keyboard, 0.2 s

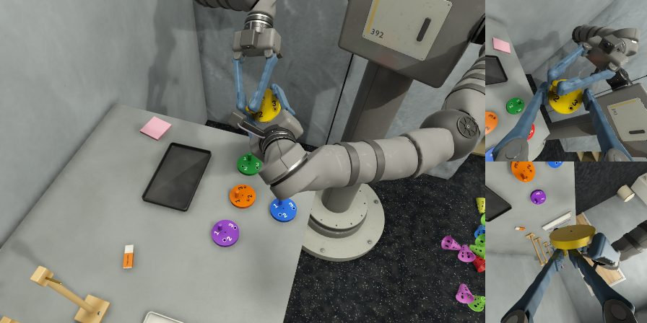R 8 531 543, -14 53 -84, 88 -32 -35, 10. L 42 545 557, -12 32 94, 70 -65 31, 73. Camera 873, -1 80 59, 100 1 0

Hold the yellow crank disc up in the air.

R> d1 f2 q1 x10 L> x12
